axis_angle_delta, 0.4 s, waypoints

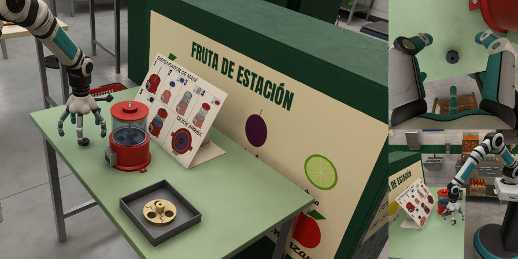R 504 346 67, -1 0 -100, -90 -43 1, 131, tips 0 -72 147, 71 -23 147, 43 60 147, -44 61 147, -72 -23 147. Camera 130 -802 843, 51 67 -54, 83 -56 9

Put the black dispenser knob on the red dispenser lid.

position: 0.0 0.2 -4.6; rotation: 0.58 -0.80 -0.17 0.2; gripper: 10.2; thumb: 0.0 0.9 0.0; index: -1.7 0.5 0.0; middle: -1.1 -1.4 0.0; ring: 1.0 -1.5 0.0; little: 1.6 0.5 0.0
